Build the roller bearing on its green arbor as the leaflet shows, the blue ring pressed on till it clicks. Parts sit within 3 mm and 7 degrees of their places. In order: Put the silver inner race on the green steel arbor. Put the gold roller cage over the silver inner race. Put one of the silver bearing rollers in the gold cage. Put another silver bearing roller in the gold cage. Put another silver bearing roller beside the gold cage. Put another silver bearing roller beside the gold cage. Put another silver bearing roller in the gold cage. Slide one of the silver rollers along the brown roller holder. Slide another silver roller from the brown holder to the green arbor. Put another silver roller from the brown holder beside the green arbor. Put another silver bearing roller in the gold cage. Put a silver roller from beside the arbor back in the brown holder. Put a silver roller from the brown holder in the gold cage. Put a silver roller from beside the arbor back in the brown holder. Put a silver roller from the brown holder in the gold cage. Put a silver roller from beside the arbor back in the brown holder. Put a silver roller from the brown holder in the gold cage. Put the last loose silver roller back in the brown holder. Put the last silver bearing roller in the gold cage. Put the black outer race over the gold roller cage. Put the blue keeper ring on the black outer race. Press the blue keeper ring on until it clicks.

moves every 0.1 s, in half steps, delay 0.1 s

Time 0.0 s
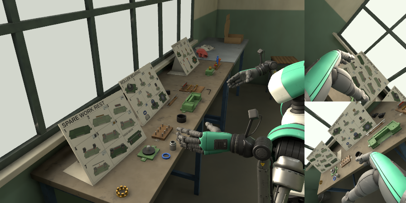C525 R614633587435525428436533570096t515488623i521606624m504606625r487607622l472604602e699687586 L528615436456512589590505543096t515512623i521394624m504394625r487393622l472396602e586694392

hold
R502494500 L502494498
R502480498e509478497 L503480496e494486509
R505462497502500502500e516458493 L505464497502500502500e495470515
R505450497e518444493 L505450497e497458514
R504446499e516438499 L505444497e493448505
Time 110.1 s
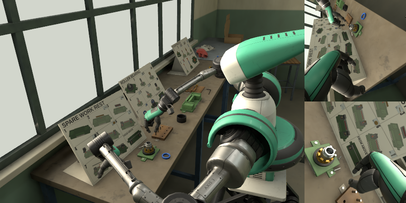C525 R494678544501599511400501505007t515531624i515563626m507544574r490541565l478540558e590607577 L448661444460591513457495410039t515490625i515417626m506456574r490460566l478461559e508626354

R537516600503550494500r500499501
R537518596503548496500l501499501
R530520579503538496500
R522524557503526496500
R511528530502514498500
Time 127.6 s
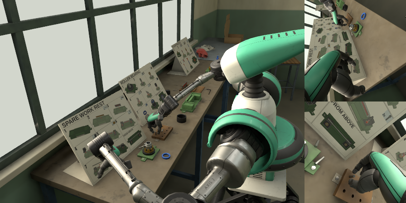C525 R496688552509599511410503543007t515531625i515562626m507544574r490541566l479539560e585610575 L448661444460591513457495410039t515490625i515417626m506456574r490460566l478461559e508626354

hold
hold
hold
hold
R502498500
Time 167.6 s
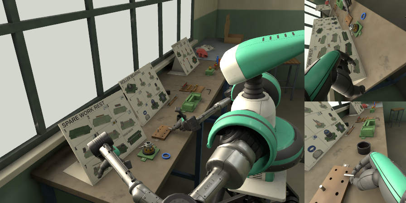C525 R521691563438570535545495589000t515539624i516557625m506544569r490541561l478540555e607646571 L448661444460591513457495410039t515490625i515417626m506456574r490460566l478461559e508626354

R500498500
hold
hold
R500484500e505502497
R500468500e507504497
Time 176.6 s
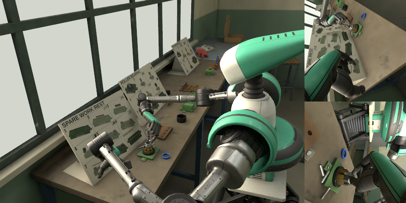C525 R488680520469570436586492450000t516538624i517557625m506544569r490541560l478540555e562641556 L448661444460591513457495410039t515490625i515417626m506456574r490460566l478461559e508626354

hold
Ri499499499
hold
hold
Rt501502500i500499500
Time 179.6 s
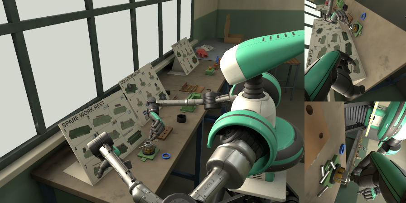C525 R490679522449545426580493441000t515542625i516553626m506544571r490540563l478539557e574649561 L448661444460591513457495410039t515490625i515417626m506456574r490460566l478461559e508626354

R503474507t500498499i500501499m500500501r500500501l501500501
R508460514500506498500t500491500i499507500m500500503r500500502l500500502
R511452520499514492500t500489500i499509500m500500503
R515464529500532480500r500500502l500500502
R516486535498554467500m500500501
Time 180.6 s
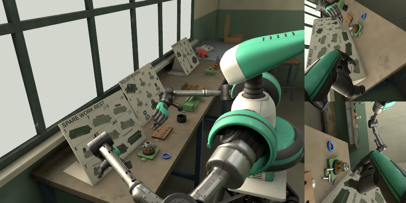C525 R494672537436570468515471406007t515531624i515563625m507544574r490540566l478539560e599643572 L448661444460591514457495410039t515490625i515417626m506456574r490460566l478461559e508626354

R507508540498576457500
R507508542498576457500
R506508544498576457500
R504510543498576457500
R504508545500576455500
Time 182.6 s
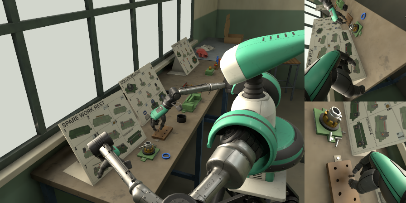C525 R499688560499599514406504467007t515531624i515563625m507544574r490540566l478539560e605631576 L448661444460591513457495410039t515490625i515417626m506456574r490460566l478461559e508626354

Rt500502500i500499500
Rt500504499i500496499m500500498r500501498l501500498
Rt500501500i500499500m499500500r500501500l501500500
Rt500503499i500497499m500500499r500500499l500500499
Rt500500501i500500501m500500501r500500501l500500501
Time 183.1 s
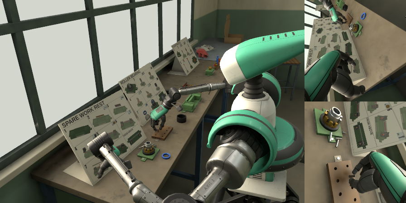C525 R499688560499599514406504466004t515533624i516560625m506544574r490540566l479539559e605631576 L448661444460591513457495410039t515490625i515417626m506456574r490460566l478461559e508626354

Rt500502500i500498500m500499500r500500499
Rt500502499i500498499m500500498r500500498l500500498
Rt500499500i500501500m500500501r500500501l500499500
Rm500500501l500500501
hold
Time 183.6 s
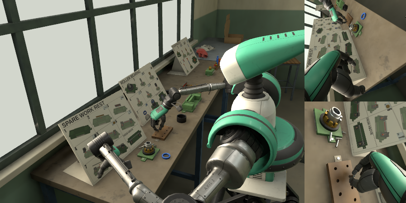C525 R499688560499599514406504466003t515534624i516560625m506543574r490540566l478539559e605631576 L448661444460591513457495410039t515490625i515417626m506456574r490460566l478461559e508626354

hold
R500498500500502502500
hold
hold
hold
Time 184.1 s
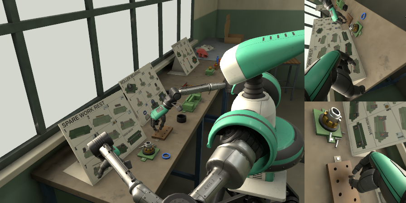C525 R499688560498599514406503467004t515533624i516560625m506543574r490540566l478539560e605631576 L448661444460591513457495410039t515490625i515417626m506456574r490460566l478461559e508626354

hold
R500500502
R500500502500500498500
hold
hold
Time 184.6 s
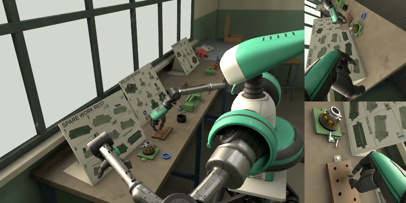C525 R499688560499599514406504467004t515533624i516560625m506543574r490540566l478539560e605631576 L448661444460591513457495410039t515490625i515417626m506456574r490460566l478461559e508626354

hold
hold
R502500498500498502500
hold
hold
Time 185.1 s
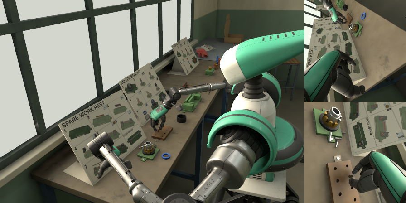C525 R500688560498599514406503467004t515533624i516560625m506543574r490540566l478539560e605631576 L448661444460591513457495410039t515490625i515417626m506456574r490460566l478461559e508626354

hold
Rt500505500i500496500
hold
Ri501495500
Rt500504500i501495500
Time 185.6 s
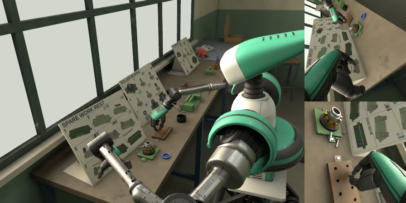C525 R500688560498599514406503466000t515537624i516557626m506543574r490540566l478539560e605631577 L448661444460591513457495410039t515490625i515417626m506456574r490460566l478461559e508626354

Rt500503499i500497499r500500499l501500499
Rt500504498i500496498m500500497r500500497l501500498
Rt501506498i501494498l501500497
Rm500500497r500500497
Rm500500497r500500497l500500498
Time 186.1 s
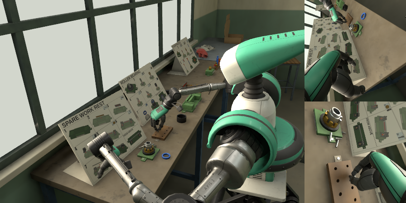C525 R500688560498599514406503466000t516540624i516555625m506543571r490540563l479539557e605631576 L448661444460591513457495410039t515490625i515417626m506456574r490460566l478461559e508626354

Rt499504500r500501498l500501498
Rr500501498
hold
R499500504
R499498504
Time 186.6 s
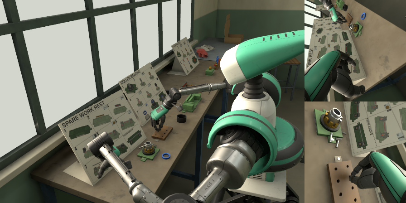C525 R500688560498599514406503466000t516540625i517554625m506543569r490541561l479540555e605631576 L448661444460591514457495410039t515490625i515417626m506456574r490460566l478461559e508626354

R499496504
R499496504
R499496504
R499496504
hold
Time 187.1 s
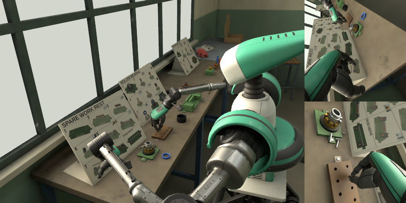C525 R500687560498599514406503466000t516541625i517553625m506543569r490541561l479540555e605631577 L448661444460591514457495410039t515490625i515417626m506456574r490460566l478461559e508626354

hold
R499498504
hold
hold
Rt499502499i500499500
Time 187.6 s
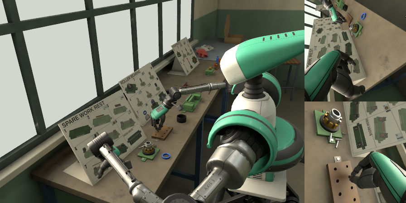C525 R500687560498599514406503466000t516541625i517553625m506543569r490541561l479540555e605631577 L448661444460591514457495410039t515490625i515417626m506456574r490460566l478461559e508626354

Rt500499500i500501500
hold
Rt500498500i500502500
Rt500498500i500502500
Rt500497500i500503500
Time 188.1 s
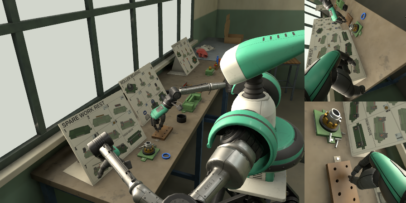C525 R499687560498599514406503466000t517538625i517556625m506543569r490541561l479540555e605631577 L448661444460591513457495410039t515490625i515417626m506456574r490460566l478461559e508626354

Rt499492500i499507500m500500502r500500502l500500502
Rt499494500i498508500l500499503
Ri499504500m500500502r500500502
Ri499500500m500500502r500500502l500499502
R500502498m500500502r500500502
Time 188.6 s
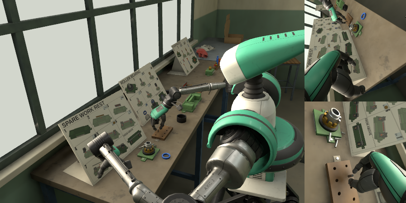C525 R500687560498599514406503467006t516532625i516562625m506543572r490541563l478539558e605631577 L448661444460591513457495410039t515490625i515417626m506456574r490460566l478461559e508626354

R500506498t499500500m500500502r500500502l500500501
Rm500500502
R500502500r500499501l501500501
hold
R500500500
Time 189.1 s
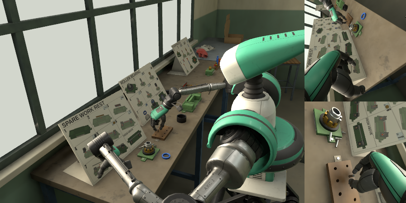C525 R499688560498599514406503467006t515532625i515562625m507543574r490540566l479539559e605631577 L448661444460591513457495410039t515490625i515417626m506456574r490460566l478461559e508626354

hold
hold
hold
hold
hold
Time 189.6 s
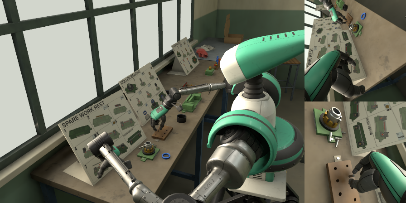C525 R499688560498599514406503466006t515532625i515561625m507543574r490540566l479539560e605631576 L448661444460591513457495410039t515490625i515417626m506456574r490460566l478461559e508626354

R500500498
hold
hold
hold
R502498500
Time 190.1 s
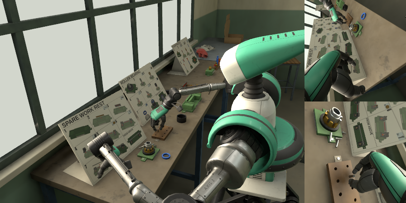C525 R499688560498599514406503466006t515532625i515561625m507543574r490540566l479539560e605631576 L448661444460591513457495410039t515490625i515417626m506456574r490460566l478461559e508626354

Re500492502
hold
hold
hold
R500500500t500504500i500498500
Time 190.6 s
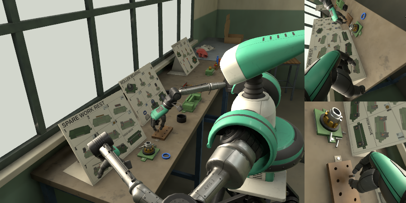C525 R500688560498599514406503466006t515532625i515561625m507543574r490540566l479539560e605630577 L448661444460591513457495410039t515490625i515417626m506456574r490460566l478461559e508626354

Rt500506500i500496501
Rt500506500
Rt500506500i501494500
Rt500505500i501492499
Rt500502499i501495499
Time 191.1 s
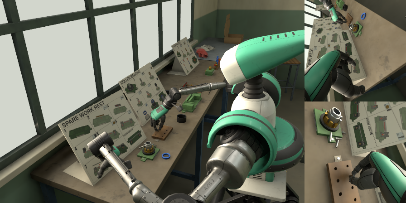C525 R500688560498599514406503466000t515538625i516557627m507543574r490540566l479539560e605630577 L448661444460591513457495410039t515490625i515417626m506456574r490460566l478461559e508626354

Rt501505498i501494498m500500498r500500498l500500498
Rm500500497r500500497
Rt501506498m500500497l500500497
Rm500500497r500501498
hold
